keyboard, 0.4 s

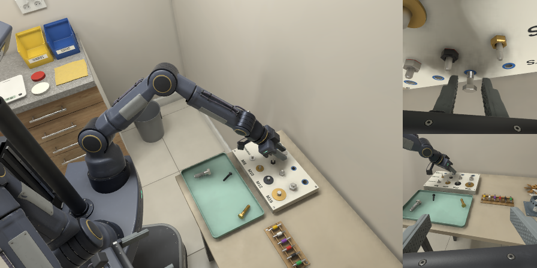R -199 760 293, 76 34 56, 61 -6 -79, 110. L 205 969 729, 65 76 -6, 10 0 100, 32. Base. Camera 1023, -8 75 66, 99 11 0

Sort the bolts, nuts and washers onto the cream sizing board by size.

L> a3 r7 j1 z8
